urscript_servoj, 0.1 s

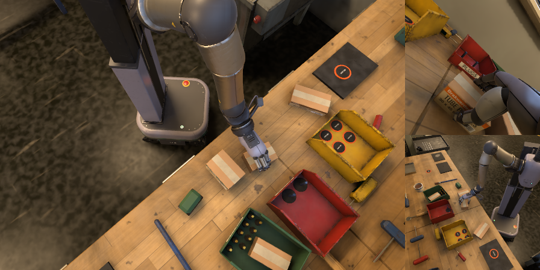R joints 145 36 -30 125 13 48 -2, 387 -460 31, 25 -17 -95, 50 -82 28, 57, tips 13 7 105, 17 79 107, 3 75 105, -11 75 102. Torso joints 768. Camera 224 -648 772, -2 32 -95, 100 6 0
servoj([2.5308, 0.6289, -0.5322, 2.1819, 0.2228, 0.8389, -0.0358])
rq_move(73)
set_thumb([0.013, 0.007, 0.105])
set_index([0.017, 0.079, 0.107])
set_middle([0.003, 0.075, 0.105])
set_ring([-0.011, 0.075, 0.102])
set_torso([0.768])

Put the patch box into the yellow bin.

servoj([2.5716, 0.5969, -0.5523, 2.2000, 0.2348, 0.8141, -0.0391])
rq_move(120)
set_thumb([0.014, 0.036, 0.100])
set_index([0.017, 0.068, 0.108])
set_middle([0.004, 0.065, 0.104])
set_ring([-0.011, 0.072, 0.102])
